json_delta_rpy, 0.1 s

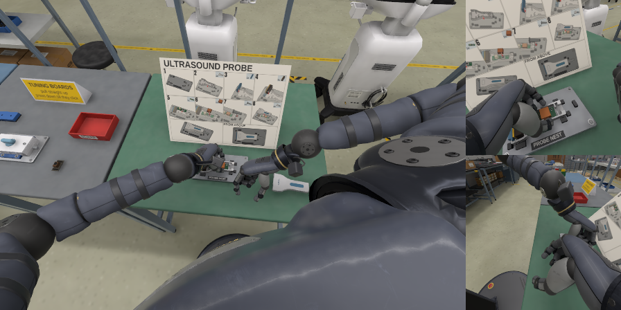R 243 -152 102, -38 41 -83, 74 67 0, 25, tips 15 19 124, 15 75 125, 6 43 74, -10 41 66, -21 39 60. L 397 -142 40, -22 -35 -91, -84 54 0, 16, tips 15 -25 124, 15 -69 125, 7 -43 74, -10 -40 66, -21 -39 59. Base. Head -28 61. Camera 108 -31 666, 42 -23 -88, -47 -88 0

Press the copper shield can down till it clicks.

{"left": {"position": {"x": 0.4, "y": 0.8, "z": 2.0}}}
